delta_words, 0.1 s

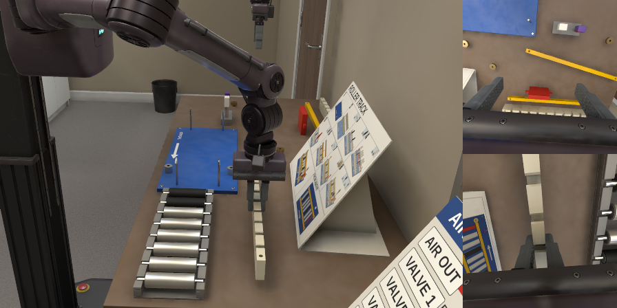R 72 519 866, 0 100 0, -100 0 1, 16. L 94 274 1484, 0 100 0, 1 0 100, 110. Base. Camera 573, 1 42 91, 100 -3 0

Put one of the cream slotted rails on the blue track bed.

R left 16 up 38 away 31 tipaway 0 close 16 L left 1 tipaway 0 B500500500
